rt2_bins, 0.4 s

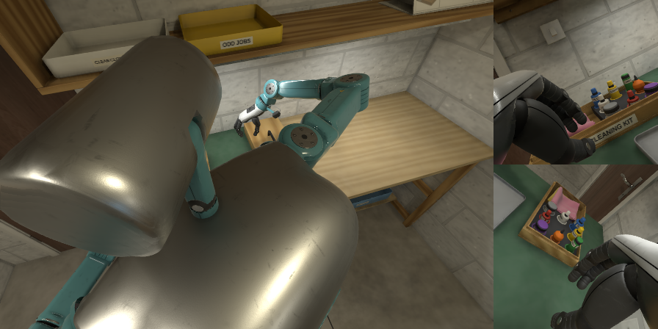R 406 -461 978, 2 3 -100, 75 67 3, 44, tips 15 18 125, 21 76 125, 4 77 125. L 481 12 899, 21 -61 -77, -68 47 -56, 20, tips 15 -30 124, 21 -64 125, 4 -65 125. Base. Camera -112 71 1609, 48 -47 -75, -74 -67 -6

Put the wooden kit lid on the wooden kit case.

0 116 82 120 125 130 151 138 128 128 128 128 128 128 128 128 128 128 128 128 128 128 128 202 128 128 128 128 128 128 128 128 128 128 128 128
